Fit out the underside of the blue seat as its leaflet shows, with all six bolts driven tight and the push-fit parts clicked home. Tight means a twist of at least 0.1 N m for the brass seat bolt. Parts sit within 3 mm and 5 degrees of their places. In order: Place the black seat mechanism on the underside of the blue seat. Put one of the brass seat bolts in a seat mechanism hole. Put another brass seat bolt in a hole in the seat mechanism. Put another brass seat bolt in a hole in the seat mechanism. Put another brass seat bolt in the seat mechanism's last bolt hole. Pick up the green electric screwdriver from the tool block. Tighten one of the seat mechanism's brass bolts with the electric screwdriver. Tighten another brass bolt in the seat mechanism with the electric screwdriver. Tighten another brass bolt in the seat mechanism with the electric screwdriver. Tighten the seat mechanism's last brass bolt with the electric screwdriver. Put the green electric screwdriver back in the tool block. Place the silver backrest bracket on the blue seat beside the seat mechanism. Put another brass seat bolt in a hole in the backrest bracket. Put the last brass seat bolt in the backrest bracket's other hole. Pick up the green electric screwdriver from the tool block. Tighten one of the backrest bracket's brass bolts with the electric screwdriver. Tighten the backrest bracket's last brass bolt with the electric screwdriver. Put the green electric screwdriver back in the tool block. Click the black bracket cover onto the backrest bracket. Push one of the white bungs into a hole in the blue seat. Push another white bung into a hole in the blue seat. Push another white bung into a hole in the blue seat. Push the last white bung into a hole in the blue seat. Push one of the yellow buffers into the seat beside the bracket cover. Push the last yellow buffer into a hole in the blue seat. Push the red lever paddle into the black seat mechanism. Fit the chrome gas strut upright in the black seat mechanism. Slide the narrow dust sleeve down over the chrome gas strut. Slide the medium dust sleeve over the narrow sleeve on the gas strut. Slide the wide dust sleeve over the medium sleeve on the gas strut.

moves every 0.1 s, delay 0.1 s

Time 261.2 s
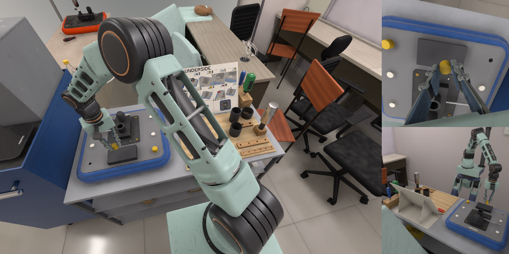C552 R408653339501600499422500437025e473536311

R449509482501496501500e469530493
R450513483500496501500
R458517486500496501500
R471519490
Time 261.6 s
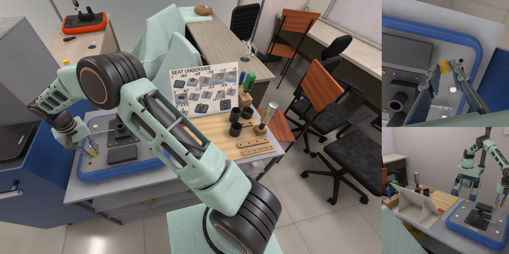C552 R387657331501600499426500433025e460550308

R484518495501498501500
R493511499
hold
hold
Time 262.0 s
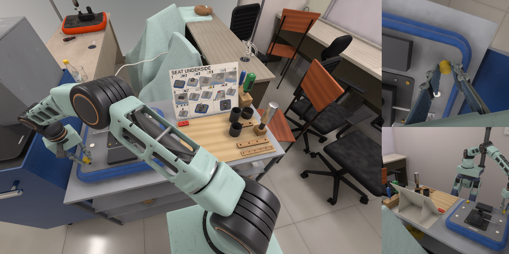C552 R380663329501600500428500431025e456556307

hold
R500507500
R499514500
R499515500
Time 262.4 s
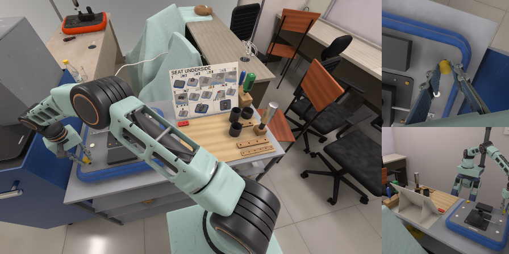C552 R380665329500600500428500431025e455558307

R500511500
R500509500
R500510500
R500511501
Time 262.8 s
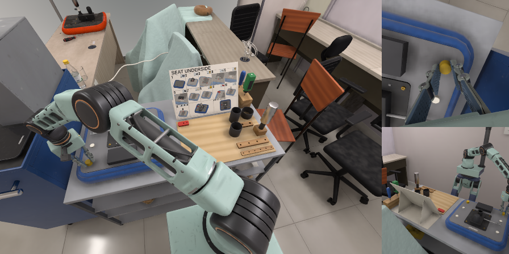C552 R380669329500600500428500431025e455560307

R499514501
R499515501
R499514501
hold
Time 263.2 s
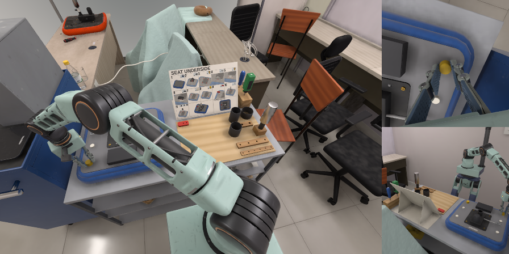C552 R379670330500600500428500431025e454561308

hold
R499506501
R499499501
R499497501
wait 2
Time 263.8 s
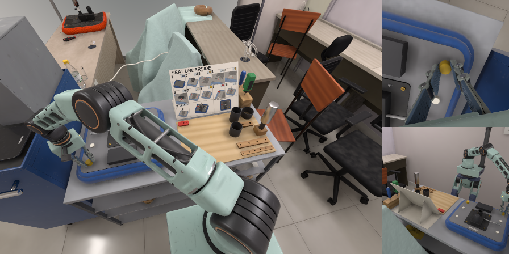C552 R380669329501600499428500431025e455559307

R500500500
hold
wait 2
R500500500500500500514
hold
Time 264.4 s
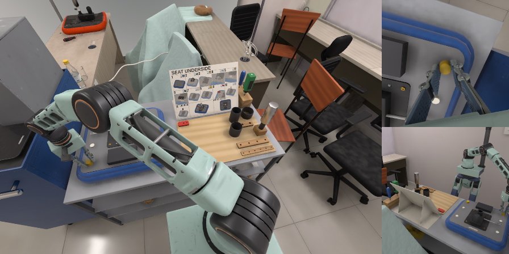C552 R380670329500600500428500431025e455559307

hold
hold
R501494500
R500479501
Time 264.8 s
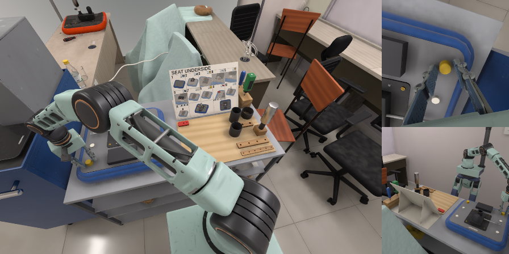C552 R380669329501600500428500431039e455559307

R507469506500497501500
R524475517501493502500
R540486526503489503500
R546494530503488503500
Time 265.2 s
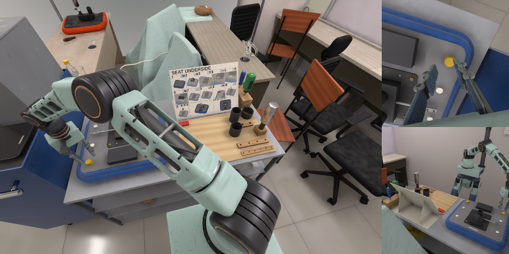C552 R387659334498600501433500426039e464546310

R547499530502488503500
R546502531502488503500
R546503531502488503503
R546504530502488503500
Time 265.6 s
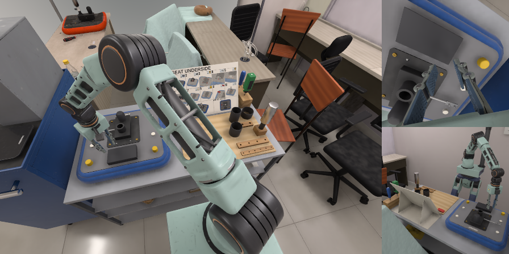C552 R407659347492600504448499415039e480536318

R546505530502488503500
R547505531502488504500
R547505530502488504500e545498522
R547507531501488504500e547503522
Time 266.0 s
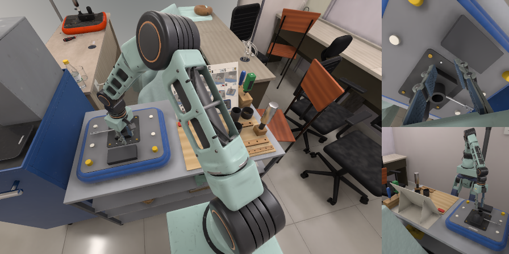C552 R427661361485599506464500407042e498533326

R546507531501488504500e546506521
R545507530501488504500
R546507530501488504500
R547508530500488504500
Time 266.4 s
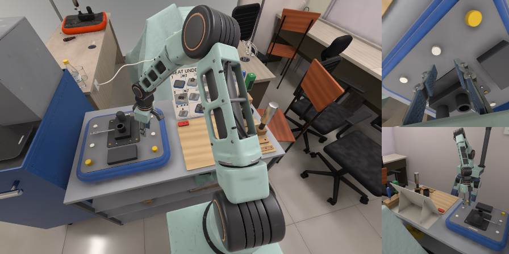C552 R447664374478597504482500402042e518537335

R547508530500488504500
R547509531500488505500
R546510530500488505500
R545511530500488505500
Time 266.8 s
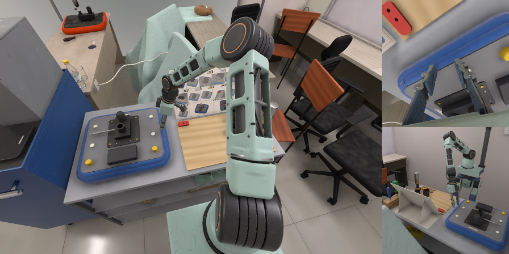C552 R467667387470596499500499400042e540547340

R543512529500488504500
R542514527500489504500
R536515523500491504500
R525516516500493503500
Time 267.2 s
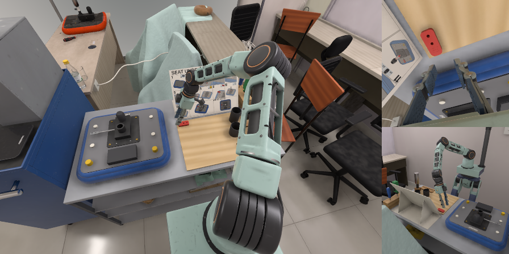C552 R485672399465593493517499401042e554562343

R514514509500495501500
R505508504
R501502501
R500500500501500500500
